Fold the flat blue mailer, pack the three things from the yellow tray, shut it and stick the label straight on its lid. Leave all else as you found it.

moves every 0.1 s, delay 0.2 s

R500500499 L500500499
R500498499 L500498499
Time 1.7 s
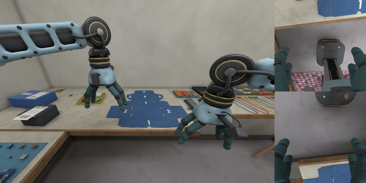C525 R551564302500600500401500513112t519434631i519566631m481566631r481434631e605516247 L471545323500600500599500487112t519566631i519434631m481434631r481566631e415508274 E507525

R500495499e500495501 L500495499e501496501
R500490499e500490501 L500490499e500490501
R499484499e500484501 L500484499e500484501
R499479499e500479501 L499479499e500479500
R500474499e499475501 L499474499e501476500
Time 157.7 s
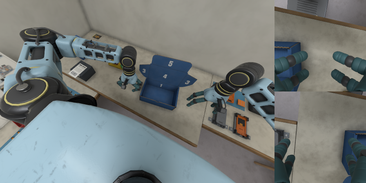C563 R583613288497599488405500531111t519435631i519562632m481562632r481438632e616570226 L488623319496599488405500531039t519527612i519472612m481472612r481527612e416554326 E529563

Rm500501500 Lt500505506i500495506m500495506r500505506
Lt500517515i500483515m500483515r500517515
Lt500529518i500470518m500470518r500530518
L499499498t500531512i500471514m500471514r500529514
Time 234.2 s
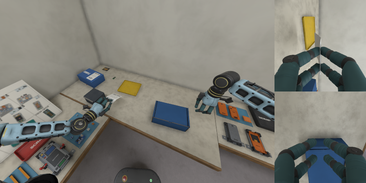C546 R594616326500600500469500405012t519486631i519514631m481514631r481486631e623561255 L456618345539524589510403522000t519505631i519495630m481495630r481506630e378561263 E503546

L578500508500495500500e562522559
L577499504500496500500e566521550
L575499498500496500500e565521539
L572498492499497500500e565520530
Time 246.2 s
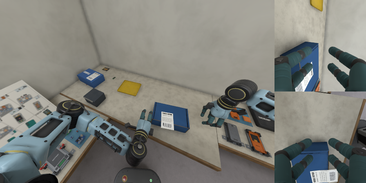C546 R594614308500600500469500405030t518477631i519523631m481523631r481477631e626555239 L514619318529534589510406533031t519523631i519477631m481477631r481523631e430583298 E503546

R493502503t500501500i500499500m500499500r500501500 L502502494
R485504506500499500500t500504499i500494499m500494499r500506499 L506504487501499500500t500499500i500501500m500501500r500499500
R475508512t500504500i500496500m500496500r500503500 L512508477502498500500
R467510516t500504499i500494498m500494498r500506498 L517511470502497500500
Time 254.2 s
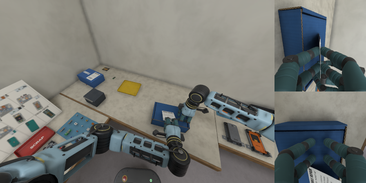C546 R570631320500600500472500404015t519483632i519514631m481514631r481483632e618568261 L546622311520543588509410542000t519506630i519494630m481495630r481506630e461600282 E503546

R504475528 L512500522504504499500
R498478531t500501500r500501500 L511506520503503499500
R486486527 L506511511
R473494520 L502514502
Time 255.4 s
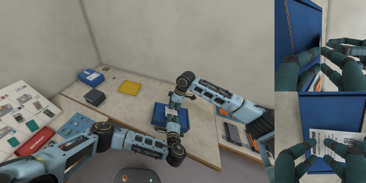C546 R558625337500600500472500404013t519485631i519514631m481514631r481486631e606571277 L551627318526534590510406533000t519506630i519494630m481495630r481506630e462599282 E503546

R499510499
R499509499
R499509498
R499508498
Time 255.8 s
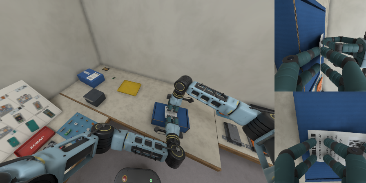C546 R558631337500600500472500404013t519485631i519514631m481514631r481486631e605573277 L551629317526534590510406533000t519506630i519494630m481495630r481506630e462600282 E503546

R499507498
hold
hold
L500498499t500493496i500510495m500510495r500490495
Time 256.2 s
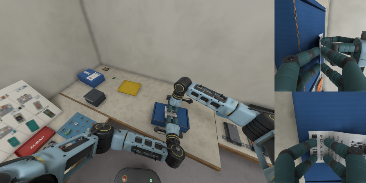C546 R558632337500600501472501404012t519487631i519514631m481514631r481487631e605574277 L551629318526534590510406533000t519506630i519494630m481495630r481506630e462600282 E503546

L500496499t500498499i500503499m500503499r500496499
Rr500498501 L500495499t500501500i500499500m500499500r500501500
Rt500498501 L499495499t500501500i500499500m500499500r500501500
L499495499t500503500i500497500m500497500r500503500
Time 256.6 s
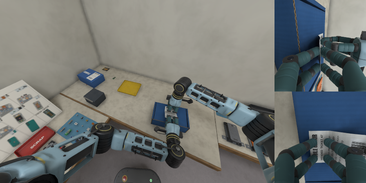C546 R558632338500600501472501404011t519487630i519514631m481514631r481487630e605574277 L551629318526534590510406533000t519506630i519494630m481495630r481506630e462600282 E503546

L499496499t500501500i500500499m500500499r500500499
Rt500498502r500497502 L499497498t500508500i500493499m500493499r500507499
Rt500497502 L498498496t500506500i500494499m500494500r500505500
L498499495t500510501i500489499m500490501r500509501
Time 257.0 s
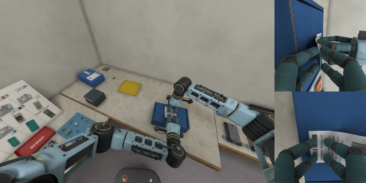C546 R558632337500600501472501404011t519487630i519514631m481514631r481487630e605574277 L551627318526534590510406533002t519508630i519490631m481492631r481509631e462600283 E503546

L497499494i500492499r500507501
L497499494i500495498m500495500
Rr500496502 L497499494t500502500m500497500
Rt500495502 L497500495r500502500
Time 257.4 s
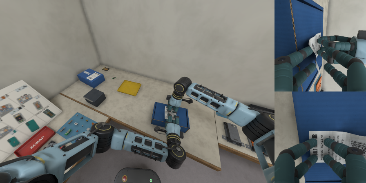C546 R558632337500600501472501404011t519487631i519514631m481514631r481487631e605574277 L551627317527534590510406533025t519518631i519477632m481483631r481517631e462600282 E503546

Li500502499
Rr500494502 Li500504499
Rt500494502 Li500505499
Rr500493502
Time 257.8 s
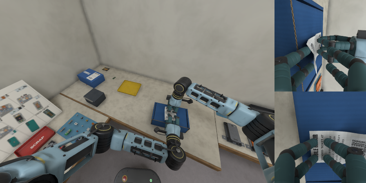C546 R558632337500600501472501404010t519488631i519514631m481514631r481488631e605574277 L551627316527534590509406532029t519520631i519475631m481480631r481520631e462600282 E503546

Rt500494502 Li500503501
Rr500494502
L499500499
Rt500494502 L499500497
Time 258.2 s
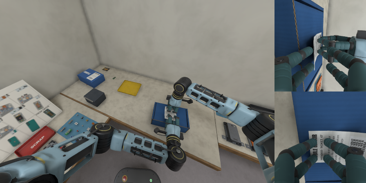C546 R558632338500600501472501404012t519486631i519514631m481514631r481486631e605574278 L551627316526534590510406533025t519520631i519479630m481480631r481520631e462600283 E503546

L498499495
L498499494
Rr500493502 L498499494
L498500494
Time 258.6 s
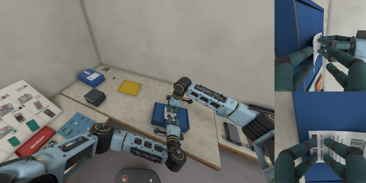C546 R558632338500600501472501404012t519486631i519514631m481514631r481487631e605574278 L550627315526534590510406533024t519520631i519480631m481480631r481520631e462600282 E503546

L498500495
hold
hold
hold
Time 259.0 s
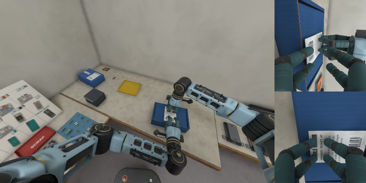C546 R558632338500600501472501404012t519486631i519514631m481514631r481486631e605574278 L550626313526534590510406533024t519520631i519480631m481480631r481520631e462601282 E503546

Rt500494502 L498500496t500501500
Rt500494503r500493503 L497500492i500499500m500499500r500501500
L496500489
Rt500493503 L496499488t500501500i500498500m500498500r500502500
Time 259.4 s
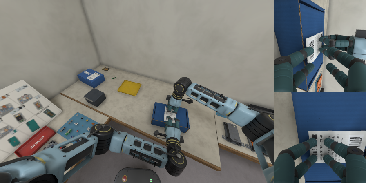C546 R558632338500600501472501404012t519486631i519514631m481514631r481486631e605574278 L550626312526534590510406533024t519520631i519480631m481480631r481520631e462601282 E503546

L494499487r500501500
R500506500 L490498485t500502500i500498500m500498500r500502500
R500502499 L481497485t500502500m500498500
R500496498 L473494486t500503500i500498500m500498500r500502500
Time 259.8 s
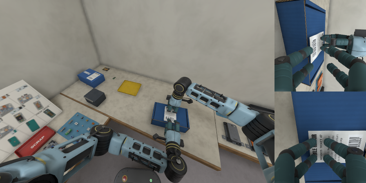C546 R558632338500600501472501404012t519486632i519514631m481514631r481486631e605574278 L548626307526534590510406533027t519521631i519478631m481478631r481522631e461602281 E503546

R499491495t500494501 L463492496t500502500r500502500
R497488490e505492498 L456488505t500502500i500498500m500498500r500502500e462494516
R494490483t500502498r500503498 L451486512
R493495479t500505498r500505498 L450485514t500501500i500498500m500498500r500502500
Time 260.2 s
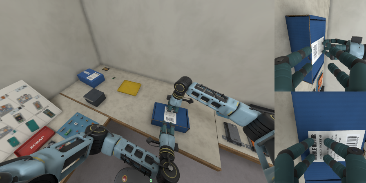C546 R557631336500600500472500404018t518480633i519514631m481514631r481480633e605573276 L538624303527535590510406533032t519524631i519476631m481476631r481524631e454603281 E503546

R494502482t500505499r500505498 L451486515
R496507487 L455487515t500501500
R498509493 L463490513
R499510496 L473493509
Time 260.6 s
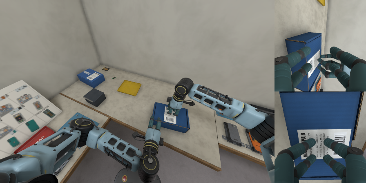C546 R556630330500600501472500404014t519484631i519514631m481514631r481484632e608572274 L522619308527535590510406533035t519525631i519475632m481475631r481526631e439600287 E503546

R499509498 L484496505
R499508498
R499506498
R499505498
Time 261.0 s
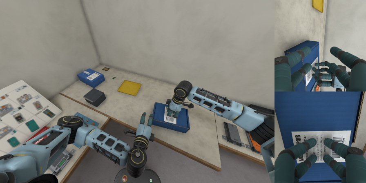C546 R556632329500600500472500404013t519486631i519514631m481514631r481485631e608573274 L513617311527534590510406533036t519526631i519474632m481474631r481526631e428596289 E503546

R499499498t500501500
R499494496
R497490489r500501500
R495488483
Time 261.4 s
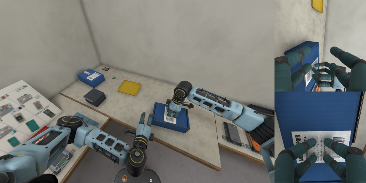C546 R556633329500600501472501404013t519485631i519514631m481514631r481485631e608573274 L513617312526534590510406533036t519526631i519474632m481474631r481526631e427596289 E503546

R494494480
R494501482 L499499498
R496507488
R497510493t500499500
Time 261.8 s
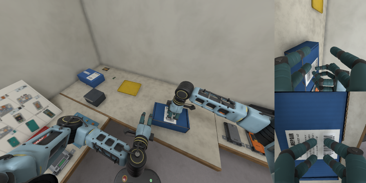C546 R554630324500600501472501404012t519486631i519514631m481514631r481486631e610572272 L513617311526534590510406533036t519526631i519474632m481474631r481526631e427596289 E503546

R498510496
R499509498
R499506498
Rr500499500
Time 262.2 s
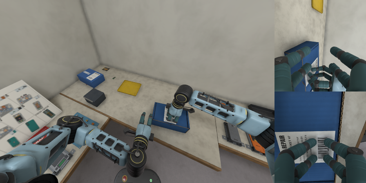C546 R553633322500600500472500404012t519486631i519514631m481514631r481486631e610573271 L513617311526534590510406533036t519526631i519474632m481474631r481526631e427596288 E503546

hold
hold
R499498499t500500501r500499501
R499491499
R500480499
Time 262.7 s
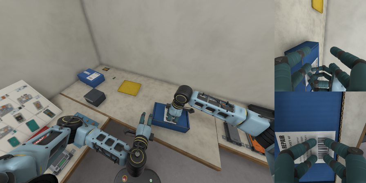C546 R553633322500600501472501404012t519486631i519514631m481514631r481486630e611573271 L513617312526534590510406533036t519526631i519474632m481474631r481526631e427596289 E503546

R503470498t500499500i500501500m500502500r500499500
R514466493
R527468488t500496499i500504500m500504500r500497499
R542474483t500497500r500497500
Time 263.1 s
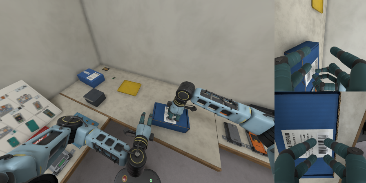C546 R554626321500600500472500404013t519485631i519515631m481514631r481485631e611572271 L513617311526534590510406533036t519526631i519474632m481474631r481526631e427596288 E503546

R553481478t500495500i500505500m500505500r500495500
R559487475t500497500
R560488475t500496500i500504500m500504500r500496500
R556489476m500503500r500497500
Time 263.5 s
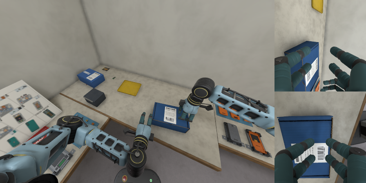C546 R569618316500600501472500404022t519481631i519519631m481519631r481481631e619566261 L513617311526534590510406533036t519526631i519474632m481474631r481526631e427596288 E503546

R549490479t500498500i500503500m500503500r500497500
R538493484
R526495489t500499500
R514497493
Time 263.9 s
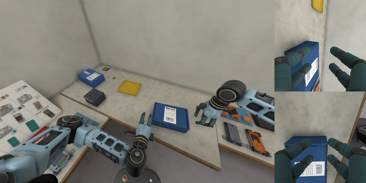C546 R587614308499600500472500404029t519478631i519522631m481522631r481478631e626558243 L513617311526534590510406533036t519526631i519474632m481474631r481526631e427596289 E503546

R506498496
hold
hold
hold
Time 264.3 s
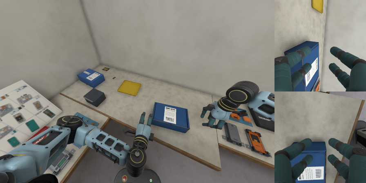C546 R593614306500600500472500404030t519477631i519523631m481523631r481477631e627554237 L513617312526534590510406533036t519526631i519474632m481474631r481526631e427596289 E503546

hold
hold
hold
hold
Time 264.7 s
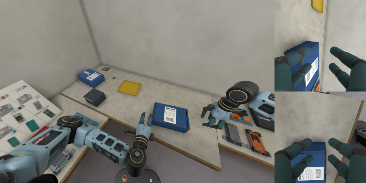C546 R593613306500600500472500404030t519477631i519523631m481523631r481477631e627554237 L513617311526534590510406533036t519526631i519474632m481474631r481526631e427596289 E503546

hold
hold
hold
hold
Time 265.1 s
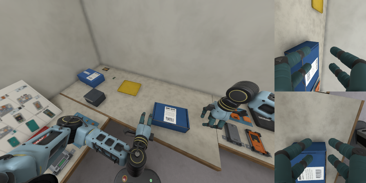C546 R593614306500600500472500404030t519477631i519523631m481523631r481477631e627554237 L513617311526534590510406533036t519526631i519474632m481474631r481526631e427596289 E503546

done
